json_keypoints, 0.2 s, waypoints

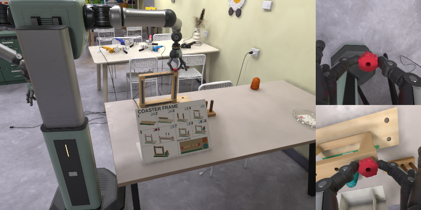R 394 -680 1043, -1 -1 -100, 6 -100 1, 29, tips 0 -25 145, 23 86 142, 0 22 146, -23 78 145. L 304 296 886, 21 -2 -98, 70 -70 16, 25, tips 0 23 144, 23 -78 145, 0 -20 146, -23 -78 145. Base. Camera -1122 -410 1594, 87 -8 -49, -9 -100 1
{"right": {"points": [396.0, -679.0, 1163.3, 392.9, -655.7, 1043.2, 395.7, -704.2, 1043.5], "thumb": [0.0, -24.8, 144.7], "index": [23.0, 86.1, 141.6], "middle": [0.0, 21.5, 145.9], "ring": [-23.0, 78.0, 144.7]}, "left": {"points": [278.6, 298.2, 1002.8, 320.0, 280.5, 889.3, 288.2, 312.1, 881.8], "thumb": [0.0, 22.7, 144.4], "index": [23.0, -77.8, 145.4], "middle": [0.0, -20.5, 145.9], "ring": [-23.0, -77.8, 145.1]}, "base": [0.0, 0.0, 0.000]}

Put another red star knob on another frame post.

{"right": {"points": [395.7, -678.1, 1162.5, 381.9, -656.4, 1042.4, 407.1, -702.9, 1042.7], "thumb": [0.0, -27.8, 144.7], "index": [23.0, 86.4, 141.4], "middle": [0.0, 25.0, 145.9], "ring": [-23.0, 80.5, 143.7]}, "left": {"points": [278.6, 298.0, 1003.0, 314.9, 285.3, 888.3, 293.4, 306.7, 883.2], "thumb": [0.0, 15.3, 142.0], "index": [23.0, -78.4, 145.0], "middle": [0.0, -8.2, 141.9], "ring": [-23.0, -77.7, 145.2]}, "base": [-0.1, -0.1, 0.000]}
